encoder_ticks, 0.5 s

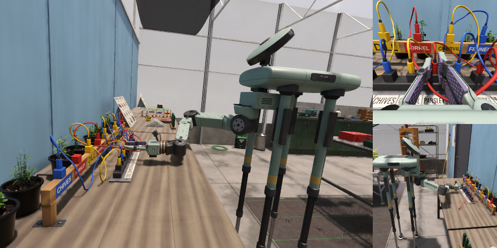R joints 52 89 -111 129 -16 -79 -76, 815 66 898, 100 0 -3, 0 -100 2, 12. Torso joints 614. Base. Camera 666 971 1174, -13 -98 -16, -99 12 8
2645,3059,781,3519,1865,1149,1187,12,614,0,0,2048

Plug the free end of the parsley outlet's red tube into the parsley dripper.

2645,3059,781,3520,1865,1148,1186,22,614,0,0,2048
